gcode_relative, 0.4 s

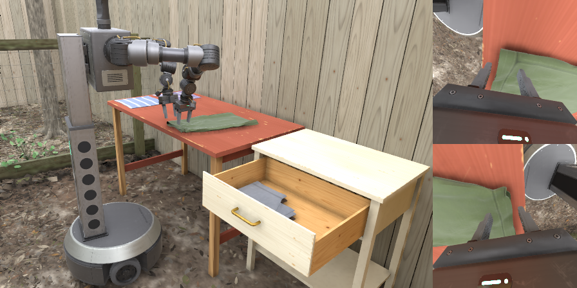R 417 -99 864, -5 20 -98, -98 -21 1, 56. L 393 38 863, 4 -20 -98, 98 21 0, 56. Base. Camera -272 -1757 1422, 45 82 -36, 88 -47 3

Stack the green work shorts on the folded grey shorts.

T1 G91 G1 X1.7 Y0.7 Z-37.8 A-0.1 B-0.2 C0.0 S55.6
T2 G91 G1 X2.4 Y-0.2 Z-37.5 A0.1 B0.1 C-0.5 S55.8
